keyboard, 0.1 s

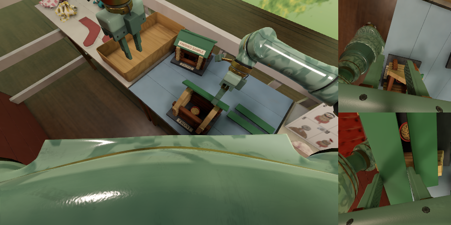R 196 426 238, -31 87 -39, 55 50 67, 43. L -116 277 335, 0 100 0, 63 0 78, 36. Base. Camera 1466, 0 92 39, 100 0 0

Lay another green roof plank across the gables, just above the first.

R> a1 f3 s1 x10
